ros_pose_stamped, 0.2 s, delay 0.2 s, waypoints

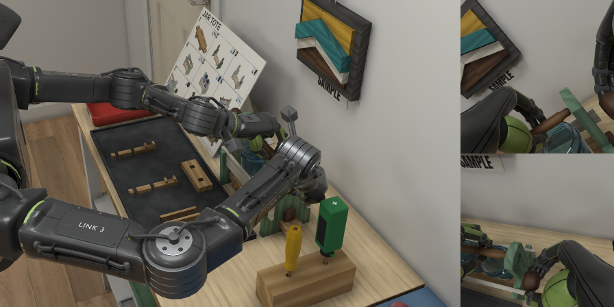R 609 -145 164, -25 56 -79, 96 4 -28, 23, tips 16 27 124, 24 67 125, 6 64 125, -10 43 56, -22 42 51. L 629 -24 168, 42 5 -91, -90 -11 -43, 10, tips 15 -32 124, 24 -57 126, 6 -57 125, -10 -43 55, -22 -42 50. Base. Camera 167 -993 916, 28 77 -57, 94 -33 2
right_pose: {position: {x: 0.6092, y: -0.1449, z: 0.1644}, orientation: {x: -0.685, y: -0.650, z: -0.108, w: 0.309}}
right_gripper: {position: 0.0232}
right_thumb: {thumb_x: 0.0156, thumb_y: 0.0270, thumb_z: 0.1236}
right_index: {index_x: 0.0239, index_y: 0.0665, index_z: 0.1254}
right_middle: {middle_x: 0.0064, middle_y: 0.0640, middle_z: 0.1250}
right_ring: {ring_x: -0.0099, ring_y: 0.0430, ring_z: 0.0562}
right_little: {little_x: -0.0219, little_y: 0.0416, little_z: 0.0507}
left_pose: {position: {x: 0.6288, y: -0.0244, z: 0.1684}, orientation: {x: -0.732, y: 0.646, z: -0.145, w: 0.163}}
left_gripper: {position: 0.0098}
left_thumb: {thumb_x: 0.0149, thumb_y: -0.0322, thumb_z: 0.1244}
left_index: {index_x: 0.0239, index_y: -0.0567, index_z: 0.1257}
left_middle: {middle_x: 0.0060, middle_y: -0.0574, middle_z: 0.1252}
left_ring: {ring_x: -0.0100, ring_y: -0.0433, ring_z: 0.0554}
left_little: {little_x: -0.0220, little_y: -0.0419, little_z: 0.0504}
base: {forward: 0.0000, left: 0.0000, turn_left: 0.000}

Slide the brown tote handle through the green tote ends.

right_pose: {position: {x: 0.6414, y: -0.1441, z: 0.1636}, orientation: {x: -0.692, y: -0.637, z: -0.091, w: 0.327}}
right_gripper: {position: 0.0081}
right_thumb: {thumb_x: 0.0175, thumb_y: 0.0390, thumb_z: 0.1207}
right_index: {index_x: 0.0219, index_y: 0.0570, index_z: 0.1227}
right_middle: {middle_x: 0.0065, middle_y: 0.0601, middle_z: 0.1234}
right_ring: {ring_x: -0.0101, ring_y: 0.0428, ring_z: 0.0560}
right_little: {little_x: -0.0216, little_y: 0.0416, little_z: 0.0506}
left_pose: {position: {x: 0.6284, y: -0.0246, z: 0.1688}, orientation: {x: -0.731, y: 0.646, z: -0.145, w: 0.163}}
left_gripper: {position: 0.0000}
left_thumb: {thumb_x: 0.0169, thumb_y: -0.0531, thumb_z: 0.1166}
left_index: {index_x: 0.0209, index_y: -0.0437, index_z: 0.1207}
left_middle: {middle_x: 0.0055, middle_y: -0.0488, middle_z: 0.1213}
left_ring: {ring_x: -0.0102, ring_y: -0.0435, ring_z: 0.0553}
left_little: {little_x: -0.0216, little_y: -0.0419, little_z: 0.0503}
base: {forward: -0.0002, left: -0.0005, turn_left: 0.000}
